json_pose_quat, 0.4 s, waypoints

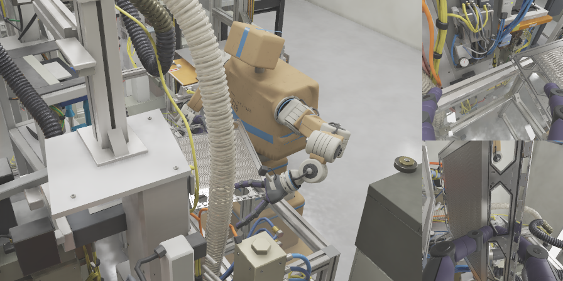R 373 169 521, 20 90 40, -9 -39 92, 0, tips 0 -7 144, 0 6 146. L 480 556 524, 68 -46 -57, -49 -87 12, 126, tips 0 75 146, 0 -74 147. Camera 1062 1417 1434, -41 -72 -56, -87 49 1
{"right": {"position": [0.373, 0.169, 0.521], "rotation": [0.094, 0.058, 0.546, 0.831], "gripper": 0.000, "thumb": [0.000, -0.007, 0.144], "index": [0.000, 0.006, 0.146]}, "left": {"position": [0.480, 0.556, 0.524], "rotation": [0.169, 0.865, -0.197, 0.430], "gripper": 0.126, "thumb": [0.000, 0.075, 0.146], "index": [0.000, -0.074, 0.147]}}

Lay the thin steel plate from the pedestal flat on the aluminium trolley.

{"right": {"position": [0.397, 0.259, 0.524], "rotation": [0.048, 0.041, 0.637, 0.768], "thumb": [0.000, 0.006, 0.138], "index": [0.000, -0.029, 0.119]}, "left": {"rotation": [0.169, 0.864, -0.197, 0.430]}}
